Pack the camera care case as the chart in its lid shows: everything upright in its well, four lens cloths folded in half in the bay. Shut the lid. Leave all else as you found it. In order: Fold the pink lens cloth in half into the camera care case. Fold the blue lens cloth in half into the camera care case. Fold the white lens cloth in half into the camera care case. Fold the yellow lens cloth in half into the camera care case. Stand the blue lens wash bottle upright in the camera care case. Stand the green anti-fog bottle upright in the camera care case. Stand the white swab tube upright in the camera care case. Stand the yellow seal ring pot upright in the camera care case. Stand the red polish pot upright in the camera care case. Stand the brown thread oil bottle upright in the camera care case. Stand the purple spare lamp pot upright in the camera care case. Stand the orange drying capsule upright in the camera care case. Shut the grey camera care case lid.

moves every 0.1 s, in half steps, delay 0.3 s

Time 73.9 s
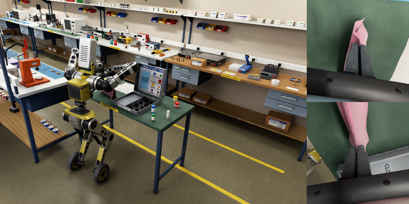C527 R404734777499600500569500573002e461661736 L371734808500600500569500573002e303655814

hold
hold
hold
hold
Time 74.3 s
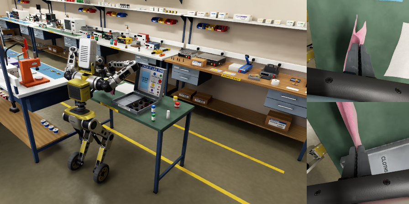C527 R404724777500600500568500573002e461658733 L371724808500600500569500573002e300651811

hold
hold
hold
hold
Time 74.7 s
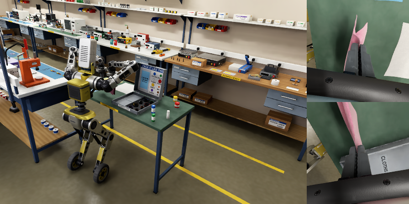C527 R404723777500600500568500573002e461658733 L371723808500600500569500573002e300651811

hold
hold
hold
hold
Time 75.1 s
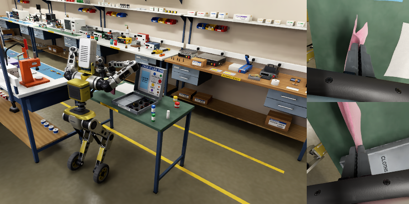C527 R404723777500600500568500573002e461658733 L371723808500600500569500573002e300651811

hold
hold
hold
hold
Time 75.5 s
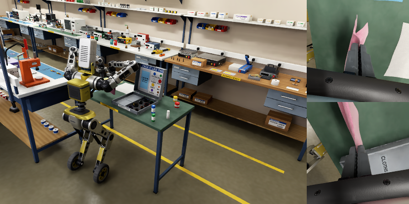C527 R404723777500600500568500573002e461658733 L371724808500600500569500573002e300652811

hold
hold
B500500498
B500500491
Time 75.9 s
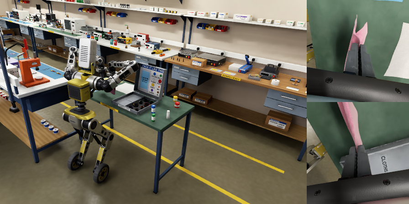C527 R404723777500600500568500573002e461658733 L371724808500600500569500573002e300652811

B500500479
B500500467
L502500499 B500500455
B500500445
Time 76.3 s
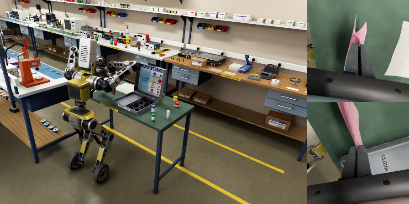C527 R405723776500600500569500572002e461658732 L372724808500600500569500572002e301652811

R501500497 B500500437
B500500431
B500500426
B500500423
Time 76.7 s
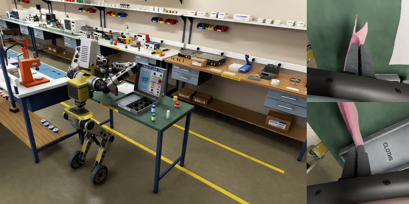C527 R414723767500600500579500561002e463658717 L386724804500600500579500561003e315651817

B500500423
L500500500 B500500426
B500500430
B500500436
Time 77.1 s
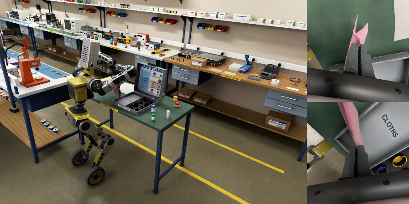C527 R424723751500600500591500541002e461658692 L405724793500600500591500541003e338651822

B500500443
B500500453
B500500464
L499500503 B500500476
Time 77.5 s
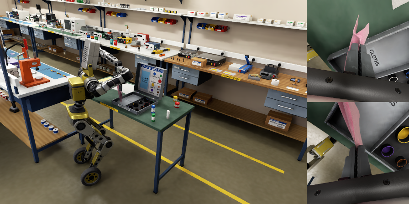C527 R430723737500600500597500524002e453658669 L419724782500600500597500524003e362651822

B500500488
R499500503 L499500503
hold
R500500500
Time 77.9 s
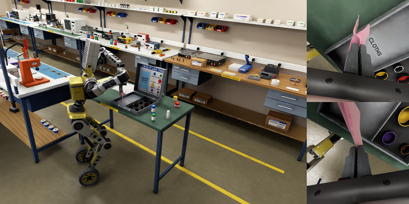C527 R432723728500600501599500512002e448658658 L427723773500600500599500512003e374651821

hold
hold
hold
R500500500
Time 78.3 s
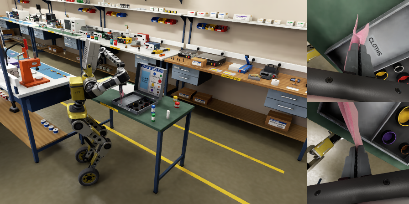C527 R432723728500600500599500512002e447658658 L427724774500600500599500512003e374652821

hold
hold
hold
hold
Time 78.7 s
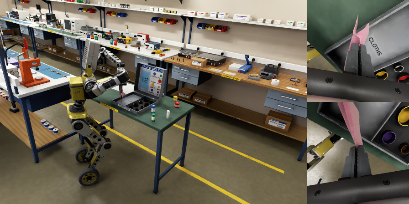C527 R432723728500600500599500512002e447658658 L427723774500600500599500512003e374652821

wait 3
R502500499500504500500 L506500499500502500500
R505500498500506500500 L515500500500506500500
R510500498500512500500 L529500500500512500500
R513500499500518500500 L540500502500518500500
R517500499500522500500 L552500498500522500500
R521500497500526500500 L560500497500526500500
R522500499500530500500 L568500495502530499500
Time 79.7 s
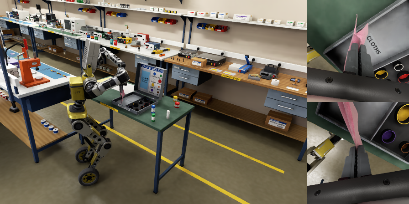C527 R433723728500600500600500509002e447658657 L429724773500600500600500509003e377652820

R524500500500532500500 L574500495502532499500
R525500502500532500500 L576500494500532500500e551520462
R526500504500532500500 L577500491499534498500e549522458
R525500506500532500500e496490506 L576500489501534497500e548526456
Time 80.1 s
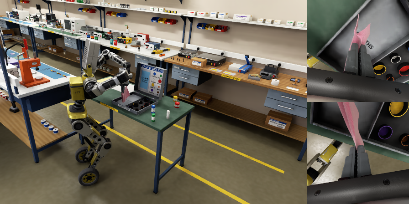C527 R437723727500600501599500488002e447658656 L443723773500600500599500488003e386656815

R526500508500532500500 L574500488502532499500e548530452
R526498508500530500500 L568500489500530500500e545528449
R523500507500528500500 L562502487499528498500
R520500506499524498500 L552500489501524497500
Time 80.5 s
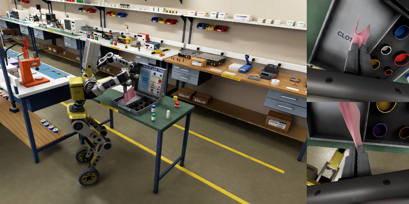C527 R442724728500600500594500467002e447657657 L458723771500600500594500466003e397662806

R516500506499520498500 L544500491501518497500
R511500506500514500500 L532500494500514500500
R506502504500508500500 L520502495500510500500
R503510503 L508510499
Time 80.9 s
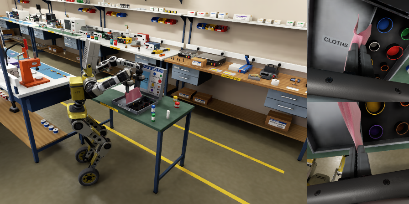C527 R448724730500600500584500445002e447656658 L473723768500600500584500445003e406668795

R499520503 L501520502501500497500
R496532502497500499500 L497532503498500496500
R495538502497500497500 L495538504496500495500
R492534506496500495500 L493534508496500495500
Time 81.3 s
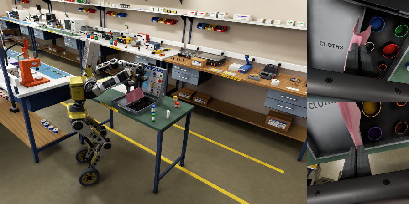C527 R450724731500600500579500439002e447657660 L478724767500600500579500439003e409672790

R489528509495500494500 L489528509495500494500
R482522513492500488500e492486541 L482522515492500488500e475492551
R477520517489500485500e485478555 L478518519489500485500e463488563
R472518521488500483500e485482564 L472516521488500483500
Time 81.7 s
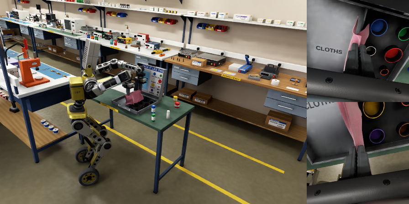C527 R449731731502600498579497439002e448658663 L477731768502600498579497439003e408673796

R472520521488500483500 L472520521488500483500
R472522521489500485500 L471524522489500485500
R471524522490500487500 L471526524490500487500
R469526523490500487500 L471526524490500487500
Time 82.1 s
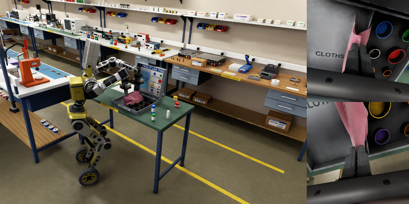C527 R444736735513599491578484440002e446655674 L472736772513599491578484440003e401672808

R469526523490500487500 L471526522490500487500
R471526522490500487500 L471528522490500487500
R473528519491500489500 L472528521490500487500
R473530519491500489500 L474528520491500489500
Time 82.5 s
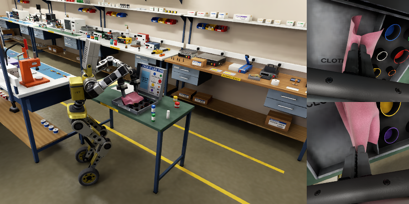C527 R438742740523596482576471442002e442655689 L466742777524596483576471442003e392674821

R472530521492500488500 L474530520491500489500
R474530520492500488500 L474530520491500489500
R477526517493500490500e486536546 L477526517493500490500e463516525
R483520512494500492500e499538531 L483520512494502492500e474510516
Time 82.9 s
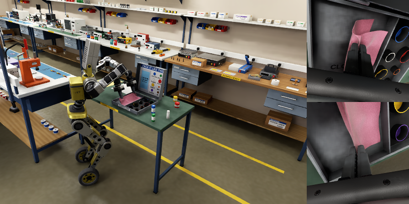C527 R432748745532592475573460444002e437657703 L460748781532591476573460445003e382678830

R490514507496500495500e500528520 L488514508
R494508505e497514512 L494508505497500499500
Re499504503
hold
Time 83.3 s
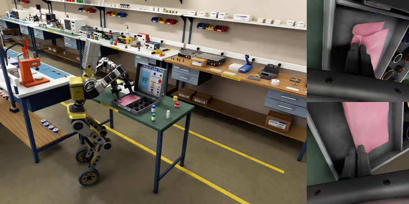C527 R427753748539587470569451447002e434664713 L455753785539587470569451447003e374682836

hold
R500498500500500500510 L500498500500500500510
R500500500500500500508e507506497 L500500500500500500507
Re510512498
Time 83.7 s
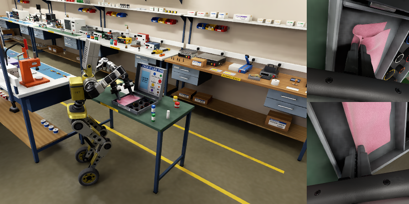C527 R426754749539587470569450447002e434665714 L454754786539587469569450447003e373683836

hold
R500500500500500500511 L500500500500500500513
hold
hold
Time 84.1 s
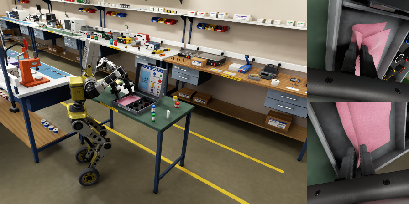C527 R426754749539587470569450447010e435667714 L454754786539587469569450447009e373683836

hold
R500498500
R495492502 L495492504
R490482507500500500504 L491484509500500500503
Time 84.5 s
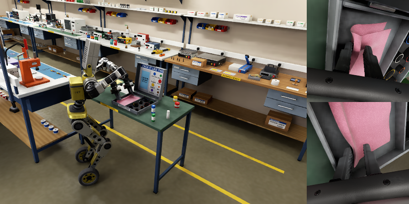C527 R426754749539587470569450447021e435667714 L454754786539587469569450447022e373683836

R483470512 L483470512
R481462515500500500505 L482462513500500500504
R484460514 L483460512
R492462506500500500509 L491460509500498500503
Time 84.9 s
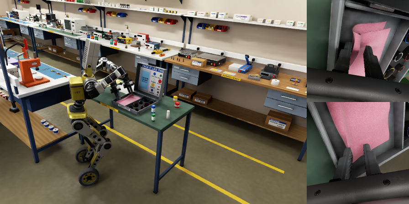C527 R424752750539587470569450447021e434666714 L453752787539587469569450447025e372682837

R498462496502496504500 L493462503503496503500
R502462490506492508504 L490460498506492508504
R504460485509488511500 L489460494508488514500e509460485
R506458480509484516505 L484458494512484517505
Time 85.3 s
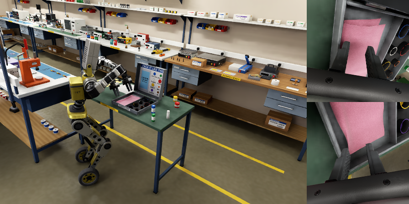C527 R422743752539587470569451447030e432663714 L450743789540587470569450448030e366680839

R507458477511480519500 L481458493514480520500
R509458476513478523505 L479458492513478523505
R510458474512478526500e535494416 L478458490513478523500
R510460474512478526504 L476460491512478526504
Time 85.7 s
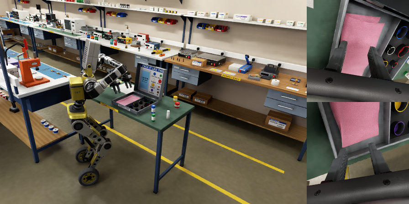C527 R422735749534591479577460451039e437658703 L447735788534591478577460451039e367672836

R509464476511478524500 L475464489510478526500
R510470478508480523503 L478468490509478525503
R507472481505482522500 L481472491507482521500
R507476486504484518500 L482478490506484517500
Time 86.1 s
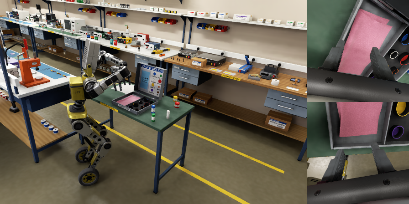C527 R425725743517598494592482464048e445657685 L441725786517598493591481464048e371663830

R507484490501488513500 L489484494504488514500
R503492492501494508500 L494490496502494510500
R501496497500498504500 L497496499500498504500
hold
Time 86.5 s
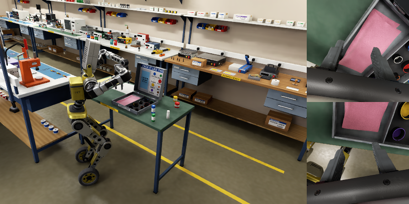C527 R426719739503600500597497476051e450661673 L437719784503600500597497476051e375657825

R500500500500500500500
hold
hold
hold
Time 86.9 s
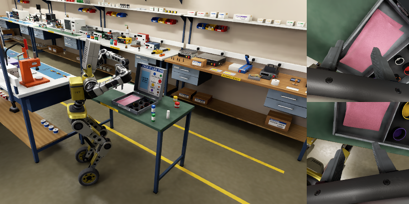C527 R427718739500600500598500478051e450662671 L437718784500600500598500478051e377657823

B500500505
B500500513
B500500523
R499500503 L498500501 B500500532
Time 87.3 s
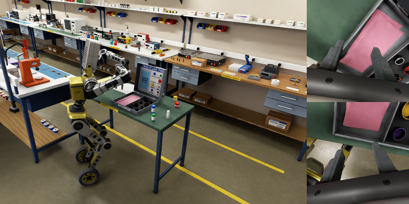C527 R427718739500600500598500478051e450662670 L437719784500600500598500478051e377657823

L498500501500498500500 B500500540
B500500548
B500500555
B500500562
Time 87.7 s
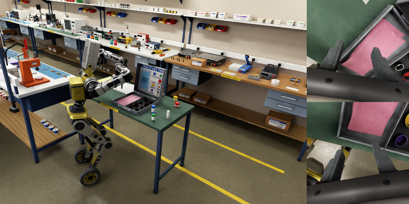C527 R424718745500600500599500486051e453662677 L431719790500600500599500486051e369657825

L498500501 B500500567
B500500572
B500500576
B500500579
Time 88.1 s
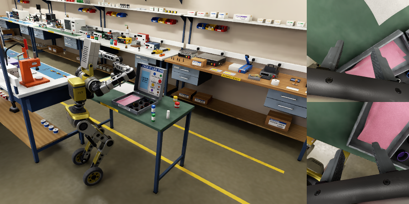C527 R419718755500600500600500501051e458662694 L419719801500600500600500502051e351657826

B500500581
B500500582
R498500501 B500500581
B500500579
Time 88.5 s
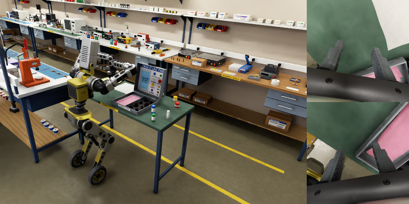C527 R406718771500600500596500527051e459662719 L394719816500600500596500527051e325657823

B500500576
B500500573
B500500568
R502500499 B500500562
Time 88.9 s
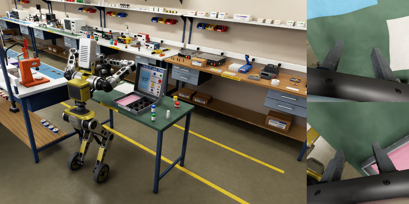C527 R392719782500600500588500547051e455662745 L371719823500600500588500547051e299657814

B500500556
B500500549
B500500541
B500500532
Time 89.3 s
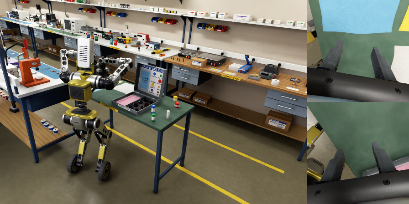C527 R376719790500600500575500566051e446662766 L345719824500600500575500566051e280657801

L503500501 B500500523
B500500514
R502500499
hold
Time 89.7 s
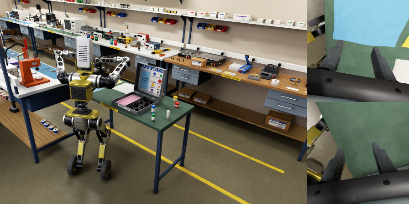C527 R367718792500600500567500574051e439662778 L333719823500600500567500574051e269657791

hold
hold
hold
R496504506 L496504506
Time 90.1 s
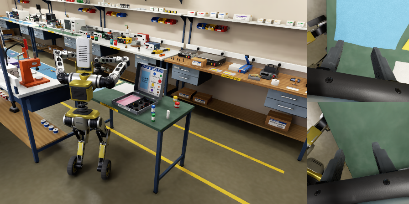C527 R366718792500600500566500575051e437662780 L331719823500600500566500575051e268657789

R491510515500498500500 L489510514
R483518530 L481518526
R476526539500498500500 L474526536500498500500
R471534548500496500500 L468534545500496500500
R468540556500496500497 L464538551500496500497
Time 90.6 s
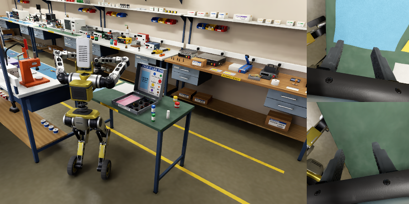C527 R365720794500600500566500576051e436663781 L330720825500600500566500575051e267657789

R464544560500496500500 L461544555500496500500
R462548561 L460548558500496500497
R464550560503496501500e453530521 L459552556
R467552559e454532519 L460554553503496501500
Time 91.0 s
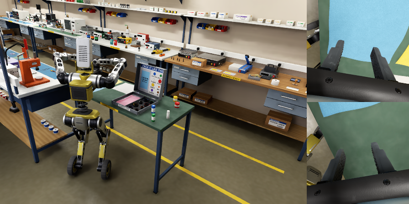C527 R358728805500600499564500577048e429668786 L323728835500600500564500577048e265663792

R470554551500496500500e455534516 L466552546
R474554545500496500497 L472552539500498500500
R480552533 L480552529500498500500e508526514
R488550521 L489550518e509518511
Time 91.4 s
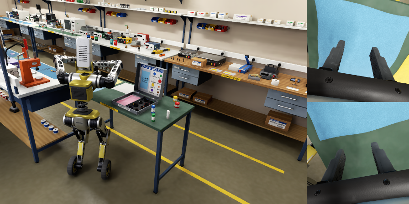C527 R351739818500600500562500579048e418675791 L314739847500600500561500579047e265670795

R493552510 L495552509
R499556503 L499556503
R500552500 L500552500
R502542499 L500542500
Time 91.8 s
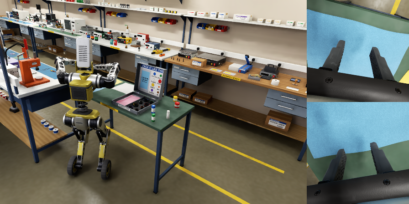C527 R347749824500600499561500580045e411682794 L310749852500600500561500579047e267676798

R500528500 L500528500
R500516500 L500516500
R500510500 L500508500
R500506500 L500506500500500500497
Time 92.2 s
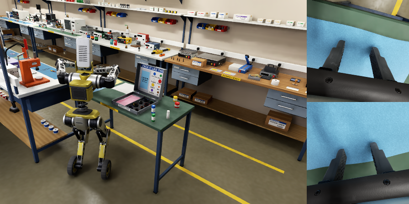C527 R347761824500600500561500580045e410688794 L310761852500600500561500580047e267681799

R500504500
hold
hold
hold
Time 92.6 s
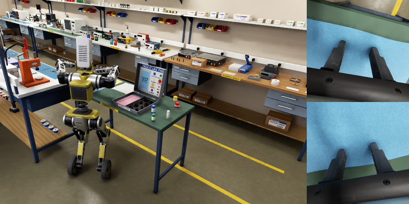C527 R347762824500600500561500580045e410690795 L310762853500600500561500580045e267682800

hold
R500504500500500500495 L500506500500500500496
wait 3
R501504502500500500494 L500506500497500499493
hold
